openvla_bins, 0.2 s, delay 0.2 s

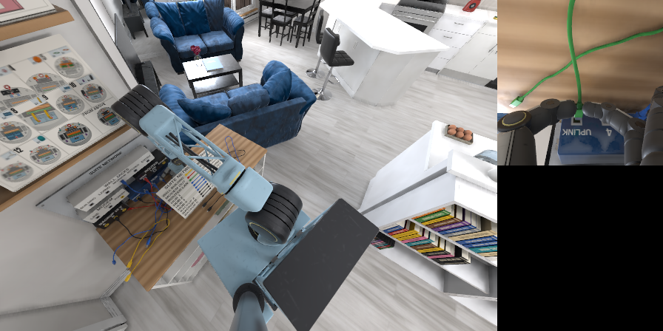R -499 35 1188, -33 35 88, -57 67 -48, 8, tips 0 -17 157, 30 118 163, 0 13 160, -30 126 155. Base. Camera 1898, 0 -54 -84

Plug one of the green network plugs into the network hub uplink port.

126 127 130 131 125 130 0 128 128 128 128 128 128 128 128 128 128 128 128 128 128 128
